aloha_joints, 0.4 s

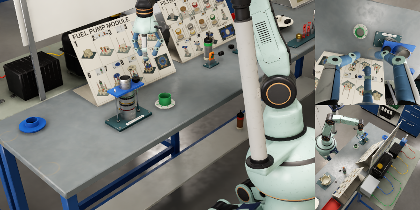R joints -33 4 85 -6 80 -36, 383 227 222, 0 1 -100, 35 94 1, 41, tips 0 -28 147, 25 14 147, -24 15 146. Torso joints 144. Base. Camera -765 1224 910, 64 -57 -51, -69 -72 -5
[-0.577, 0.074, 1.490, -0.104, 1.401, -0.630, 0.29, 0.000, -0.028, 0.147, 0.025, 0.014, 0.147, -0.024, 0.015, 0.146, 0.144, 0.000, 0.000, 0.000]

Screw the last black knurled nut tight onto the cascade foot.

[-0.337, -0.008, 1.571, -0.067, 1.384, -0.888, 0.29, 0.000, -0.028, 0.147, 0.025, 0.014, 0.147, -0.024, 0.015, 0.146, 0.144, 0.000, 0.000, 0.000]
